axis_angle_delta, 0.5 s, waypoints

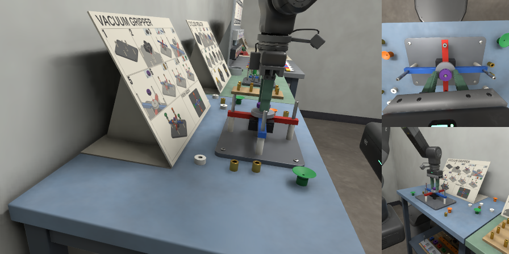R 445 74 90, 0 0 -100, -15 99 0, 39. Camera 426 703 257, 27 -89 -36, -95 -31 5

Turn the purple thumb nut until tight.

position: -0.1 0.0 0.0; rotation: -0.01 -0.16 -0.99 1.0; gripper: 1.9
